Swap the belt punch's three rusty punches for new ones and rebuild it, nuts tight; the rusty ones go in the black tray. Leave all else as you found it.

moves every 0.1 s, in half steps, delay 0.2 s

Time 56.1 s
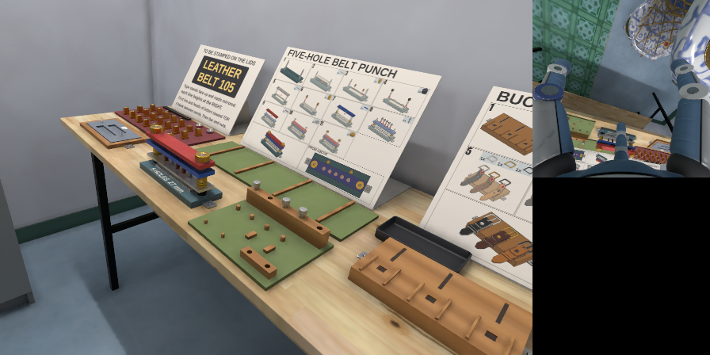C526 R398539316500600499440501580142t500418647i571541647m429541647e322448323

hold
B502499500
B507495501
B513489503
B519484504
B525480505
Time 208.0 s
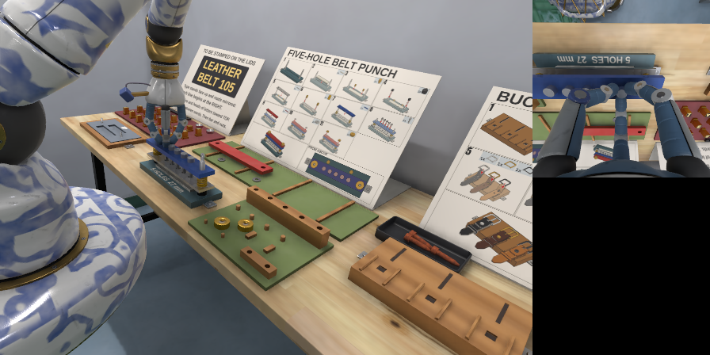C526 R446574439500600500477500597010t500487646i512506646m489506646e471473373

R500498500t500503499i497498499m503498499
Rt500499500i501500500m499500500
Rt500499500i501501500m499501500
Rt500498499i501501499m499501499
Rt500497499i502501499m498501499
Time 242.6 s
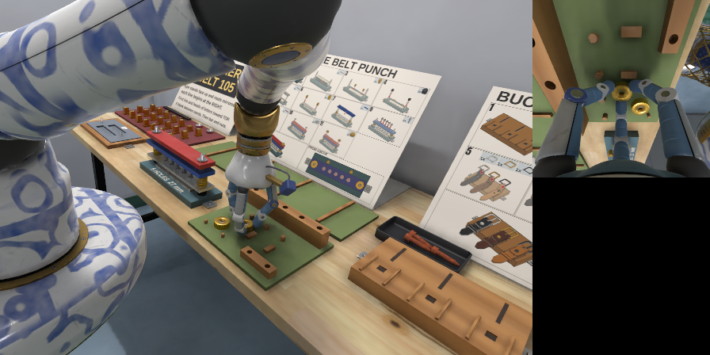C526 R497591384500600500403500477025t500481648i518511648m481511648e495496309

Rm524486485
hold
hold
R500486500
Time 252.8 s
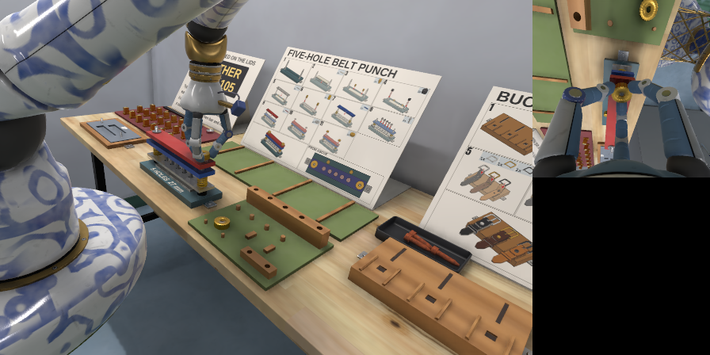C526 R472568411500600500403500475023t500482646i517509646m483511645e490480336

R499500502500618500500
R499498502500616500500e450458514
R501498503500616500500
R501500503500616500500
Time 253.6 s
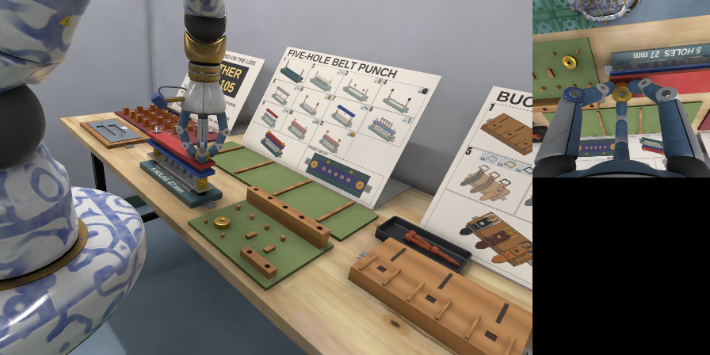C526 R471568411500600500498500600022t500482646i517509646m483510645e468461343

R503500503500616500500
R503498503500616500500e466486518
R506498502500616500500
R504500501498616499500
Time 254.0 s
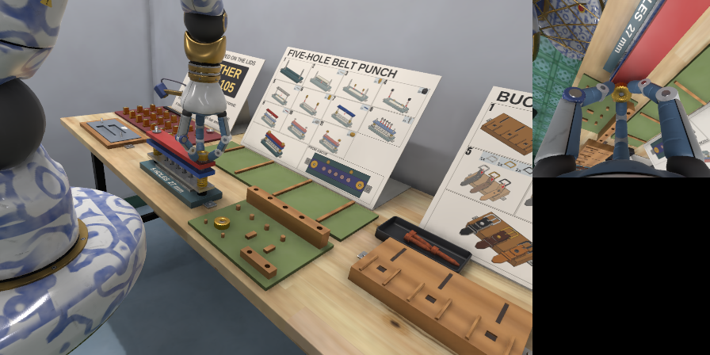C526 R471568411500600500577500564022t500481646i517509645m483510645e458456348

R504500501498616499500t501522488i475489484m523487486
R504498501500616500500e480496510
R504498499501616498500
R504500499498616499500t501522488i477488485m525487485
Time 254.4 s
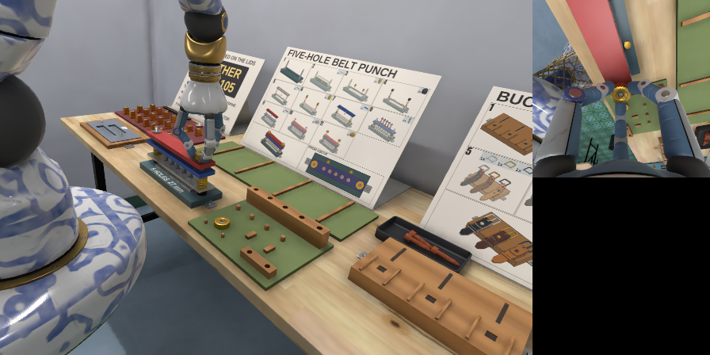C526 R471568411499600500598500480022t500481646i516509645m482509645e452454351

R502500501498616499500t501517492i482490490m520490490
R503498499500616500500t500506498i494496497m507496497
R503498499500600500500t500499500i501500500m500499500
R502500501498518499500t500498500i501500500m499500500e504500499
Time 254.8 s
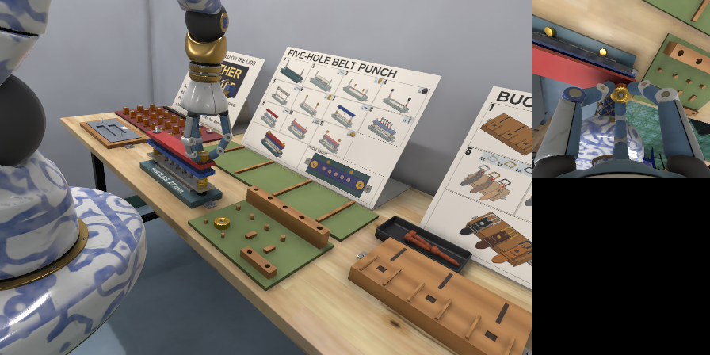C526 R472568411500600500545500411023t500481646i515510645m481509646e447453354

R500500500499428497500t500498500i501500500
R500500500500390500500t500497500i502500500m499501500
R500500500500382500500t500496500i503502500m499502499
R500502500500382500500i503502500m499502499e521504488
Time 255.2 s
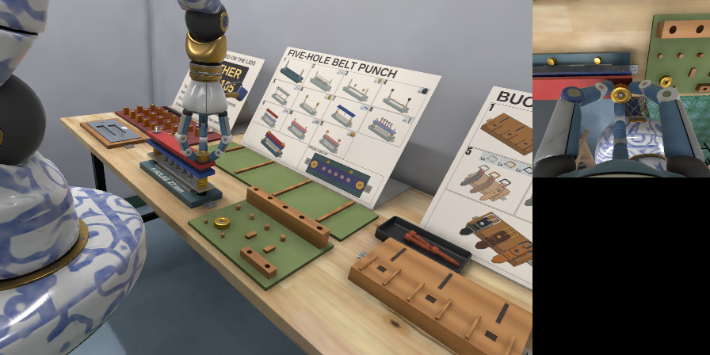C526 R472568411500600500531500405028t500479647i517511646m478510647e447453354

R501502498500384500500
R501500498500384500500t500498500
R498500499500382500500i502500501m500501501
R500500500500384500500e531510484
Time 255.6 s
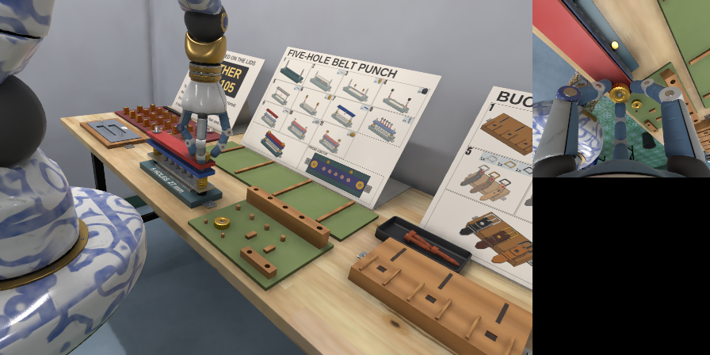C526 R472568411500600500594499466033t500475647i520512646m477512646e451454352

R500500500500384500500i502501501
R500500500499384502500
R498500499499384502500
R500500500500384500500i501500500e546518478
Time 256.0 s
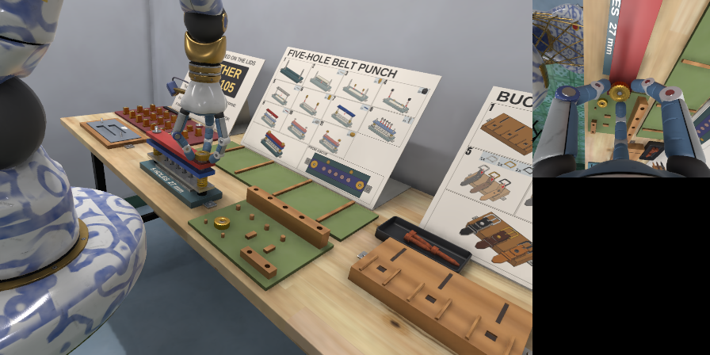C526 R472568411501600500585499553036t500474647i522513647m477513647e457456348

R501500498500386500500m500501500
R500500500500384500500
R500500500500384500500e552532478
R500500500500384500500
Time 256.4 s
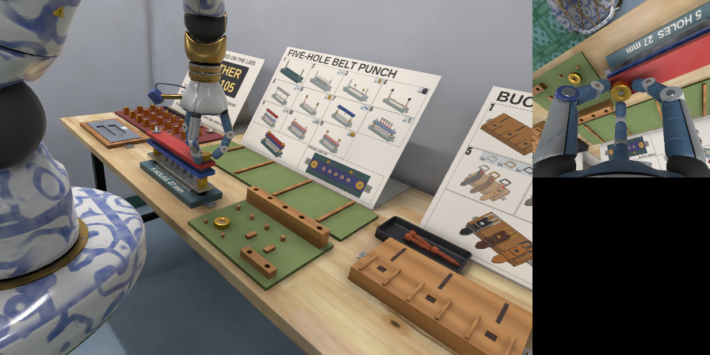C526 R472568411500600500512500599036t500474647i523513647m477513647e466460344

R500500500500384500500
R498500499500384500500
R498500499500384500500e555550484
R500500500500384500500
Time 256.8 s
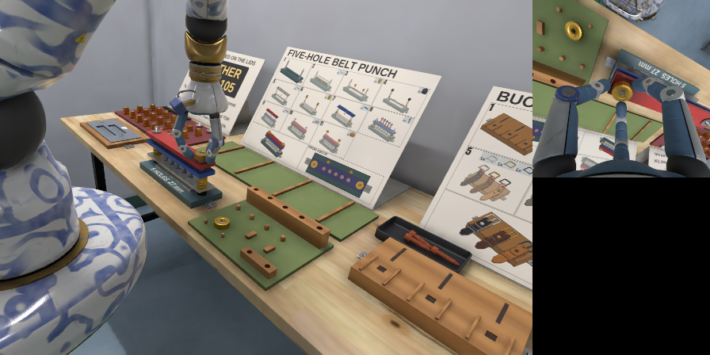C526 R472568411501600500422500562037t500474647i523513647m477514647e480469339

R500500500500384500500
R498500499500384500500
R500502500500386500500t500503500i497498500m502498500
R500502500500384500500t500505500i495497500m504497500e537554496
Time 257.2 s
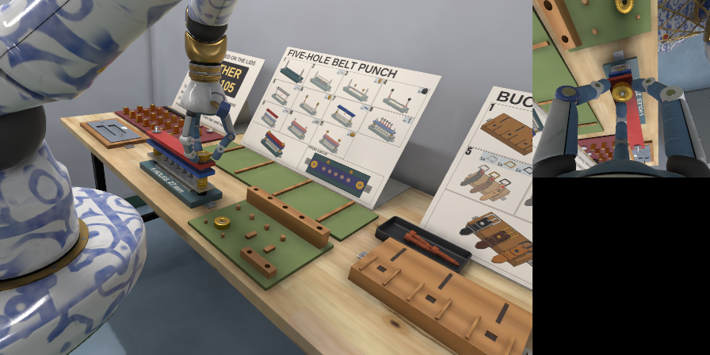C526 R472568411500600500401500489037t500474647i523513647m477514647e489478337

R500500500500384500500t500505500m504497500
R500500500502384501500t500505500i495497500m505498500
R500500500502392501500t500505500i495497500m505498500
R501500498500434500500t500505500i499499499m501500500
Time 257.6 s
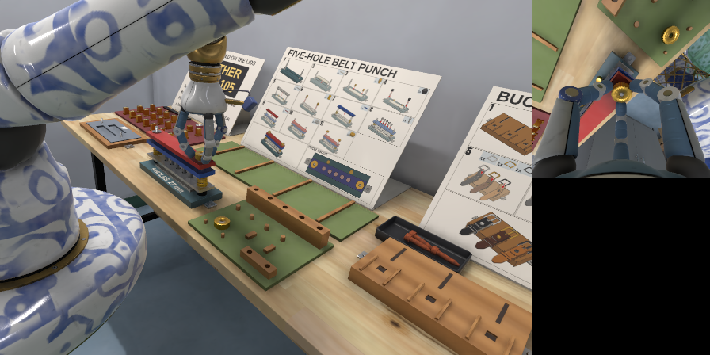C526 R472568411500600500446500416029t500478647i519511647m480511647e497489336

R500500500498478499500t500508496i489493494m511495495
R498500499500496500500t500515492i480488488m521489488
Rt500518490i476485485m525487485
R500500500500508500500t500514493i481488489m520490489e502502501
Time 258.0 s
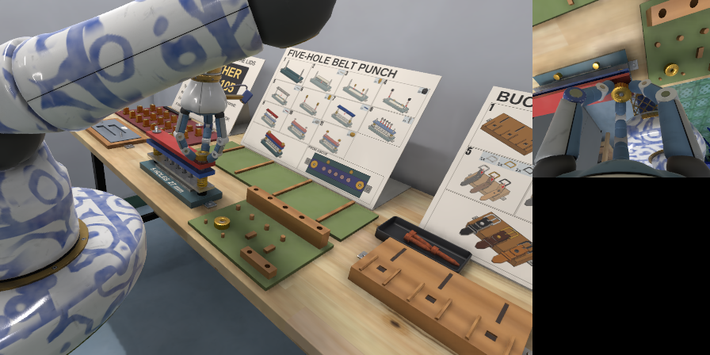C526 R472568411500600500496500400026t500480647i518511647m480510647e500495336

R500498500500550500500e493486502
R500498500500596500500t500514493
R500500500498614499500t500515493i479489488m519488489
R500498500498616499500t500517491i476488486m521486487e470452502
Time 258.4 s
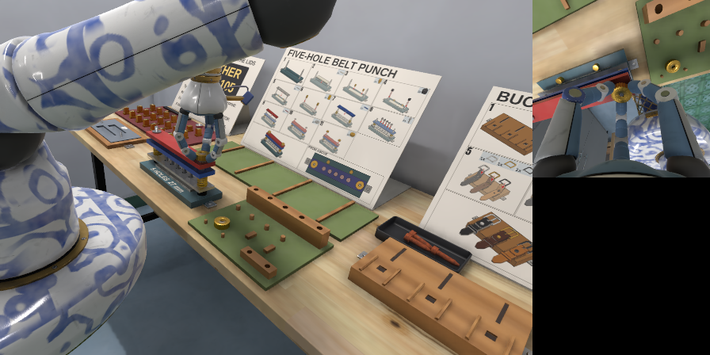C526 R472568411500600500479500402023t500481646i517509647m483511646e499494336

R500498500500616500500t500519490i473487484m523484485
R500500500500616500500t500520489i472487482m524484484
R500498500500616500500e463452508
R500498500500616500500
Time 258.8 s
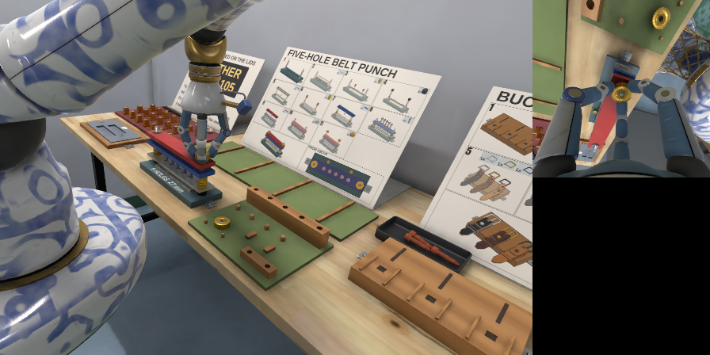C526 R472568411500600500411500454023t500481646i518509647m483511646e492483336

R500498500500618500500
R499498502498616499500e452456515
R501498503500616500500
R501498503500616500500
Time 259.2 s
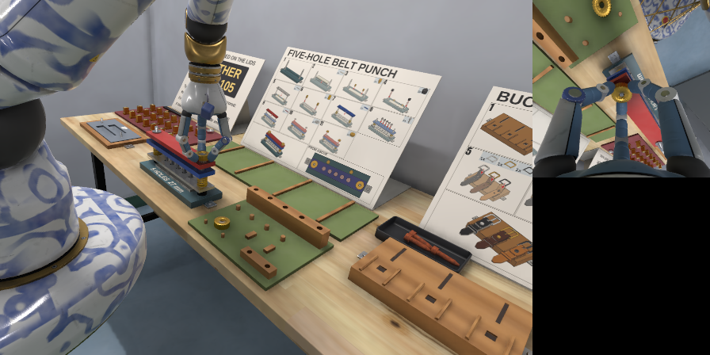C526 R472568411500600500409500541023t500481646i517509646m483510646e483471338

R501498503500616500500m523483484e451464518
R501498503500618500500
R502498501500618500500
R502498501500616500500
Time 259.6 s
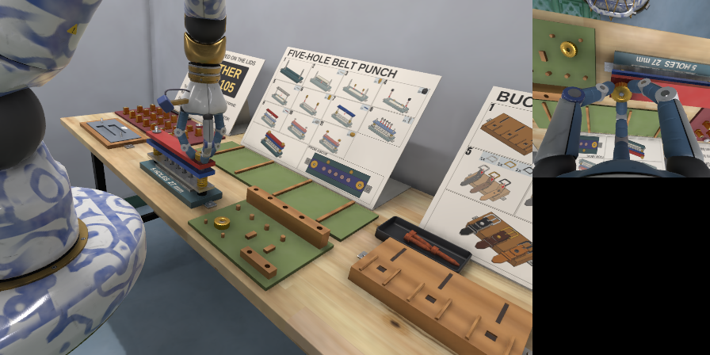C526 R472568411500600500475500597023t500481646i518508646m484510646e471463342

R504498501500616500500i472489483m523484485e460482517
R504498501500616500500
R504498501500616500500
R504498501500616500500
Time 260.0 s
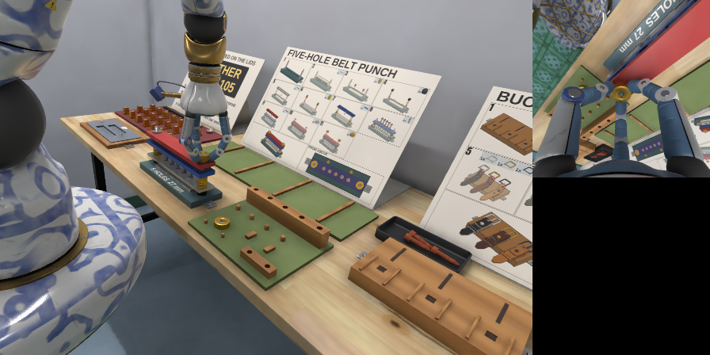C526 R472568411500600500569500572023t500480646i517509646m483509646e458456348

R502498501500616500500e476492513
R502498501500616500500
R502498501500616500500t500522489i475488484m525486484
R502498501498616499500
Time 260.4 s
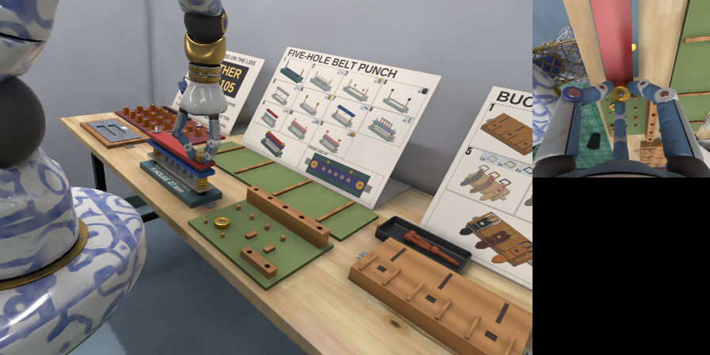C526 R472568411500600500600500502023t500480646i516509646m482508646e453454350

R502498501500616500500
R502498501500616500500t500517492i481490489m520489489
R502498501500616500500t500505498i494496497m508496497
R502498501500598500500t500499500i501499500m500499500e494500504
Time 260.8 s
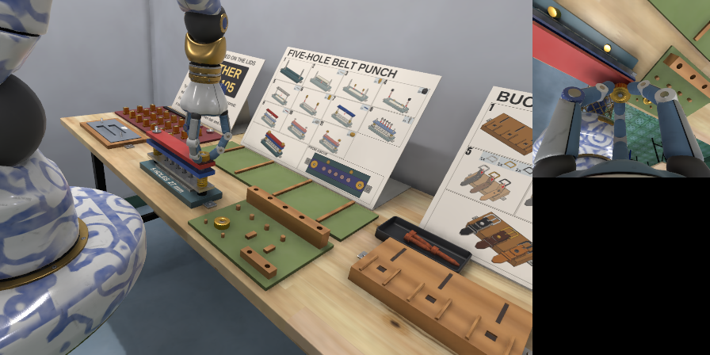C526 R472568411500600500564500423023t500481646i515510646m481508646e448453353

R502500501500516500500t500498500i501500500m500499500
R500500500500428500500t500497500i501500499m499499499
R500500500498390499500t500497500i502501500m500500499
R501502498498382499500t500495500i506502500m499503499
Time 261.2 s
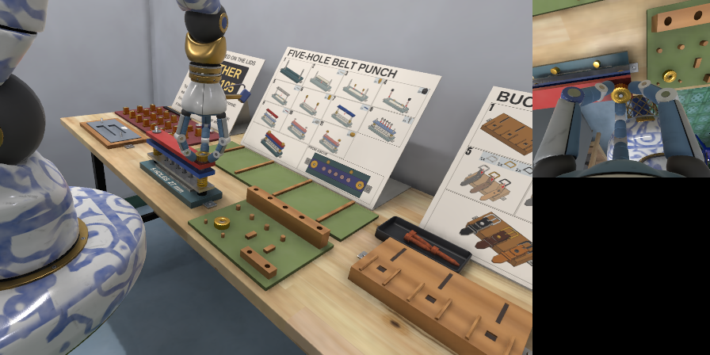C526 R472568411500600501513501401027t500479646i517511647m478510647e447453354

R500502500500382500500m499504499
R498500499500384500500m499504499e524506487
R498500499500384500500m500502500
R501500498500384500500
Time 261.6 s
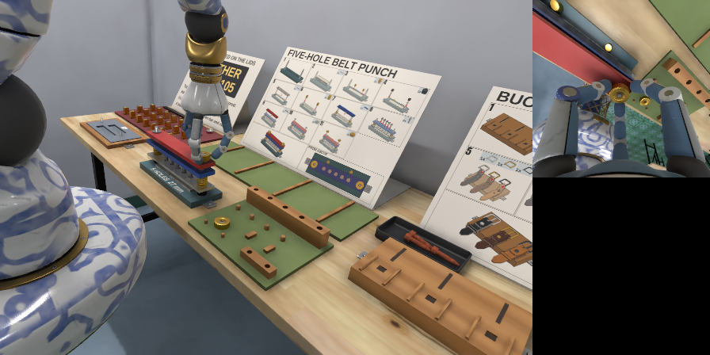C526 R472568411500600500584500446034t500475646i521512646m477511646e450453353

R500500500500384500500
R500500500499384502500e536512483
R500500500499384502500
R500500500500384500500
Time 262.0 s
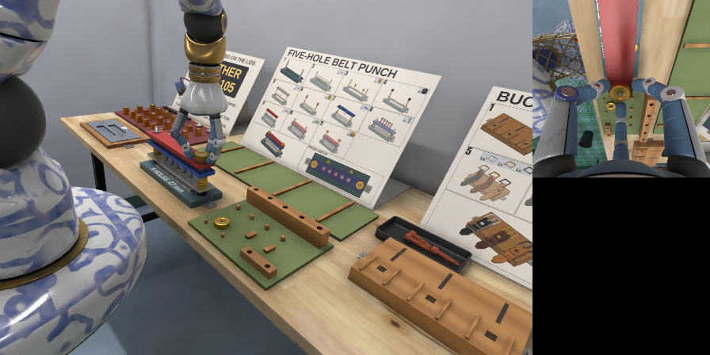C526 R472568411501600500595499532037t500474646i523513647m477513646e455455350

R498500499502384501500e544520478
R500500500500384500500
R501500498500384500500
R498500499500384500500e555534477
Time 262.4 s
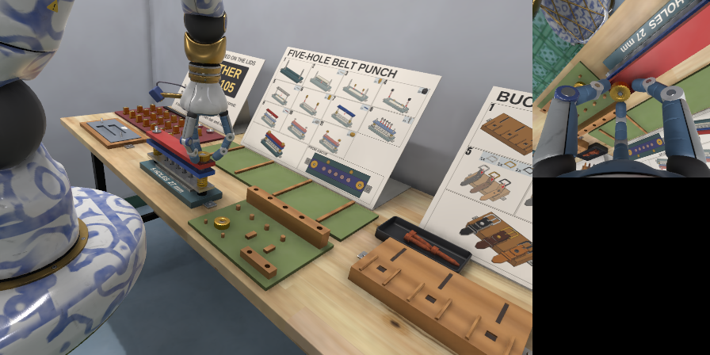C526 R472568411500600500534500594037t500474646i523513647m477513646e464458345

R500500500500384500500
R500500500500384500500
R498500499500384500500
R500500500500384500500e554548485
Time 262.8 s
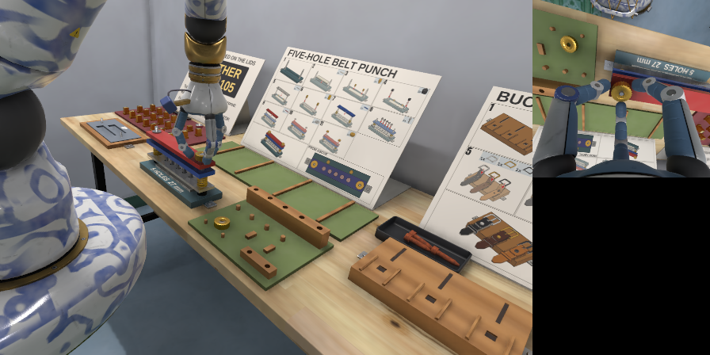C526 R472568411500600500447500585037t500474646i523513647m477513646e475466341

R500500500500384500500
R500502500500384500500
R498502499500384500500
R500500500500384500500t500502500i498499500m502499500e539550493
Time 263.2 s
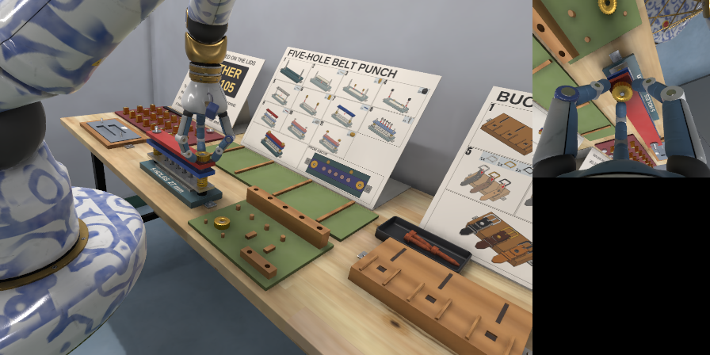C526 R472568411500600500401500512037t500474646i523513647m477513646e486476337

R500500500500382500500t500504500i496498500m504498500
R500500500502384501500
R498500499502384501500t500504500i496498500m504498500e530550498
R501500498500392500500t500504500i496497500m504498500
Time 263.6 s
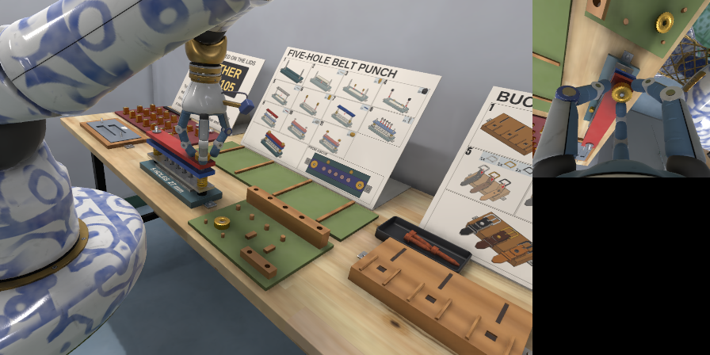C526 R472568411500600500429500429033t500475646i521512647m478512646e495487336

R500500500500434500500t500504500i500499500m504498500
R498500499500478500500t500503499i496497498m505498498
Rt500510495i486492492m515492492
R500500500t500514493i480489489m519490489
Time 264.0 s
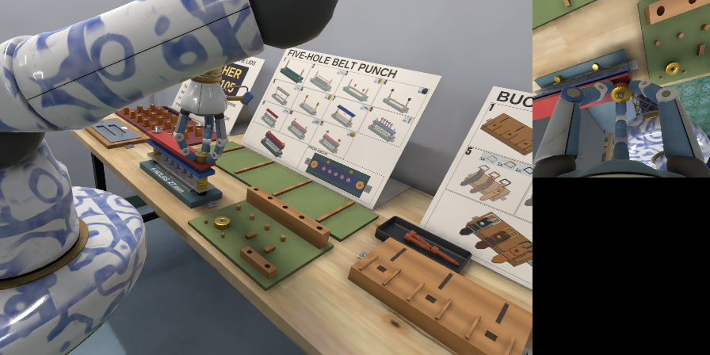C526 R472568411500600500494500400026t500479647i518511647m481511647e500495336

R500500500500508500500
R500498500500550500500i482490490e490482498
R500498500500596500500
R500498500498614499500t500514493i481490489m519489489e474454501
